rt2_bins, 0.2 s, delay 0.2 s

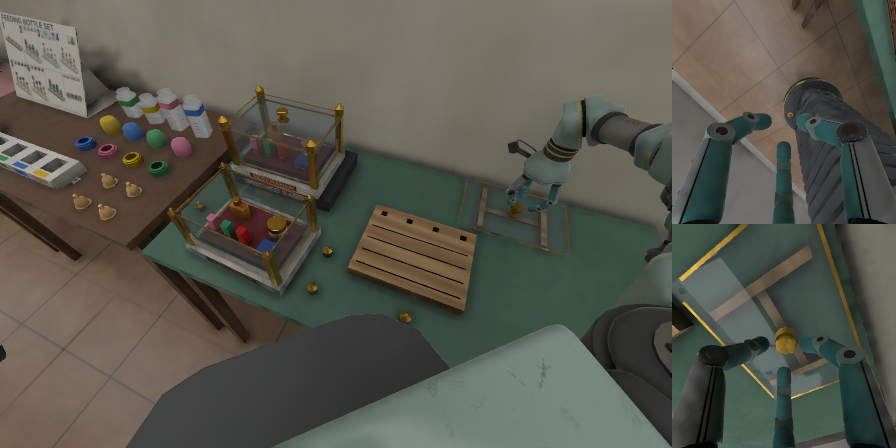R 413 -667 75, 0 0 -100, -23 -97 0, 40, tips 0 -28 147, 24 14 147, -24 14 147. L 299 344 273, 0 0 -100, 67 -74 0, 34, tips 0 25 146, 21 -13 147, -22 -13 147. Base. Camera 93 -26 636, 58 -21 -79, -34 -94 0

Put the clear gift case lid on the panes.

0 128 128 123 128 128 128 183 128 128 128 128 128 128 128 128 128 128 128 128 128 128 128 194 128 128 128 128 128 128 128 128 128 128 128 128
